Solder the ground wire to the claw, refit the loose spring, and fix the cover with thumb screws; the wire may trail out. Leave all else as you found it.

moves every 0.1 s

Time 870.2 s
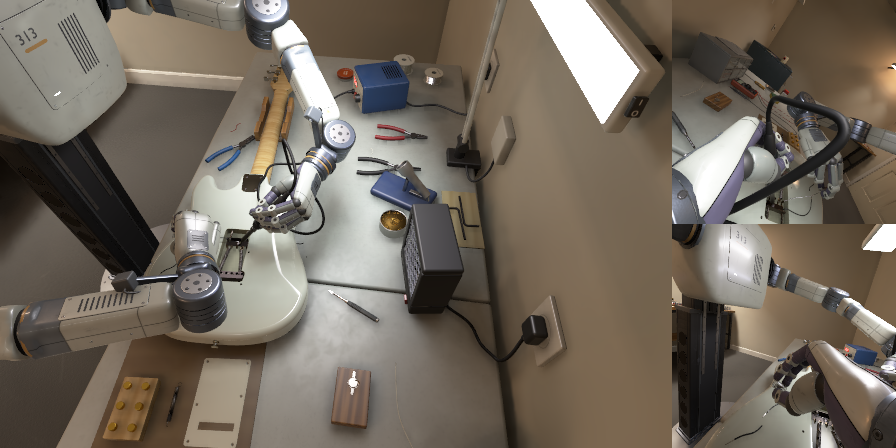C552 R425648358450572547509450586009t515533624i524557626m506557625r490543555l478542551e373617298 L463638363408523468468502595000t514451621i521450624m504451623r487441620l472453608e463597466

hold
L500499499500501500500
L500497499500503500500
L500496498
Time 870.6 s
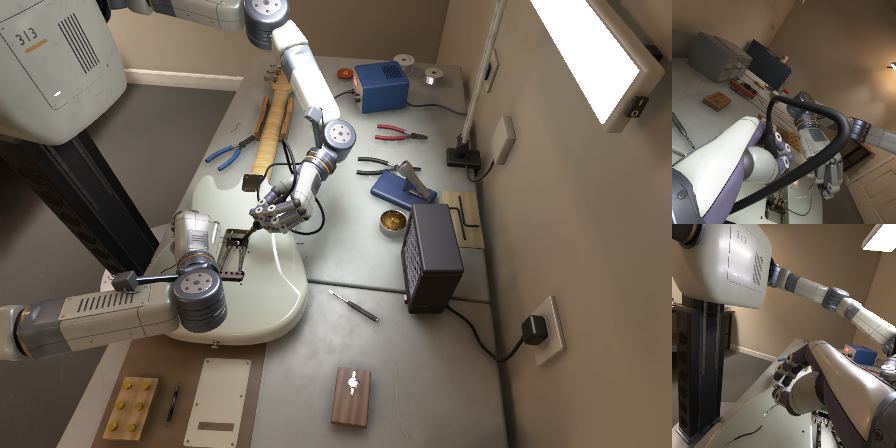C552 R425648358450572547509450586009t515533624i524557626m506557625r490543555l478542551e373617298 L463637363408523470469502595000t514451621i521450624m504451623r487441620l472453608e463597465

L500496498500503500500
L500497498500503500500
L499498499499504500500
L499500498499504500500
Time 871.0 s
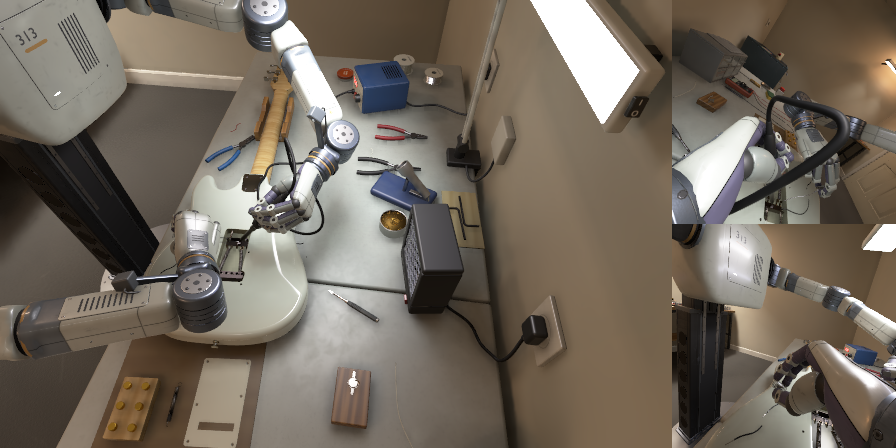C552 R425648358450572547509450586009t515533624i524557626m506557625r490543555l478542551e373617298 L463636363406524474473502596000t514451621i521450624m504451623r487441620l472453608e463596462

L499500499500504500500
L499500498500503500500
L499500499500503500500
L499500498500503500500
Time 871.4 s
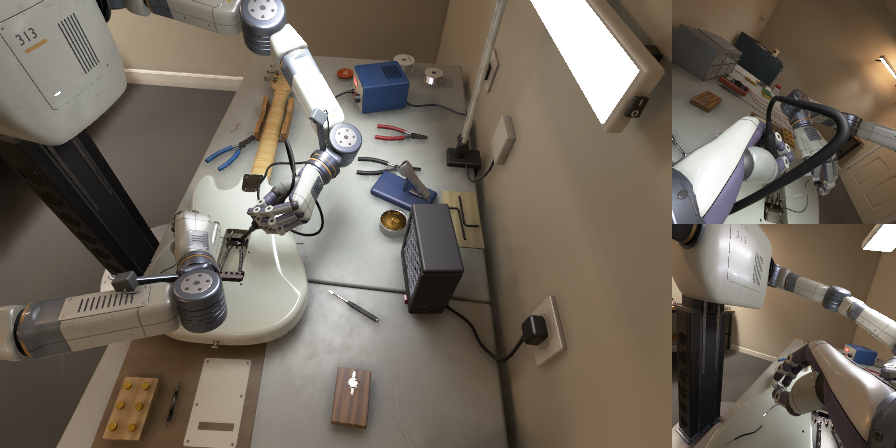C552 R425648358450572547509450586009t515533624i524557626m506557625r490543555l478542551e373617298 L463636362405524478478503597000t514451621i521450624m504451623r487441620l472453608e462597459

L500500499500503500500
L499500498500504500500
hold
L499500498500504500500
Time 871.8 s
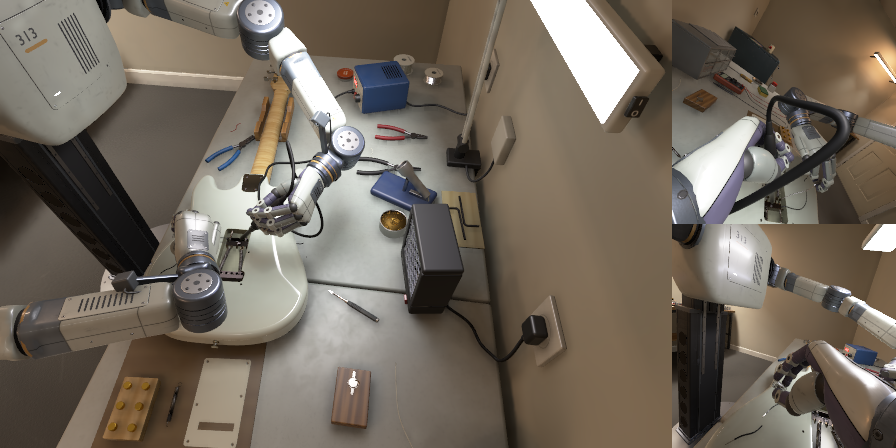C552 R425648358450572547509450586009t515533624i524557626m506557625r490543555l478542551e373617298 L462636362405524482482503598000t514451621i521450624m504451623r487441620l472453608e461597456

L500500499500503500500
L499500498500504501500
L499500499500503501500
L498500498500503500500
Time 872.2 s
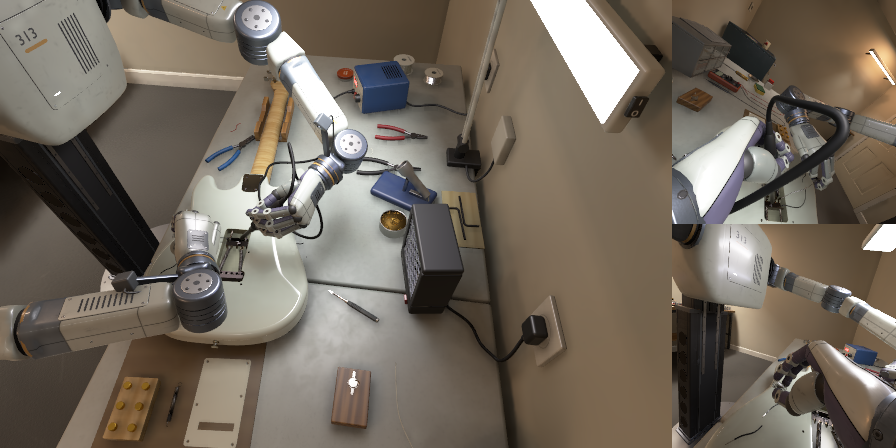C552 R425648358450572547509450586009t515533624i524557626m506557625r490543555l478542551e373617298 L462636362404523486487502599000t514451621i521450624m504451623r487441620l472453608e460598452

L499500499500503500500
L499500499500503500500
L499500498500504500500
L499500498500504500500
